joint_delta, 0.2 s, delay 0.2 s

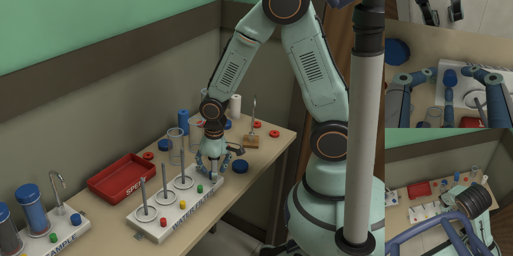R joints 0 10 138 0 22 -48, 296 1 870, 0 0 -100, 66 75 0, 51, tips 0 -33 146, 30 17 146, -28 16 146. Torso joints 243. Base. Camera 66 868 1619, 27 -80 -54, -95 -31 -2

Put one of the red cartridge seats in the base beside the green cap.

R536402479511618455512t500493500i504502500m494503500
